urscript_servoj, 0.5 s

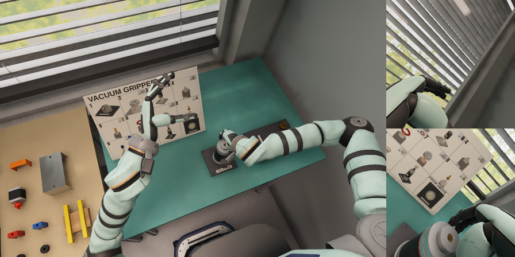R joints 63 50 -78 120 61 -97 123, 436 -126 149, 0 0 -100, 100 -7 0, 46, tips 4 9 104, 20 68 106, 3 67 105. L joints 38 25 -10 129 49 -49 107, 447 42 540, 15 -98 12, -93 -18 -31, 81, tips 13 10 103, 18 -89 104, 3 -89 105. Torso joints 377. Base. Camera 182 134 953, 40 -19 -90, -35 -93 4
servoj([1.0928, 0.8734, -1.3575, 2.0864, 1.0714, -1.6955, 2.1415]) # right
rq_move(110) # right
set_thumb([0.004, 0.009, 0.104]) # right
set_index([0.020, 0.068, 0.106]) # right
set_middle([0.003, 0.067, 0.105]) # right
servoj([0.6575, 0.4332, -0.1832, 2.2459, 0.8509, -0.8510, 1.8629]) # left
rq_move(0) # left
set_thumb([0.013, 0.010, 0.103]) # left
set_index([0.018, -0.089, 0.104]) # left
set_middle([0.003, -0.089, 0.105]) # left
set_torso([0.377])
set_base([0.000, 0.000, 0.0000])

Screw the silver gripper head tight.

servoj([1.1252, 0.8766, -1.3364, 2.1034, 1.1478, -1.7470, 2.1809]) # right
rq_move(84) # right
set_thumb([0.004, 0.005, 0.103]) # right
set_index([0.020, 0.073, 0.106]) # right
set_middle([0.003, 0.072, 0.105]) # right
set_base([0.000, 0.000, 0.0002])
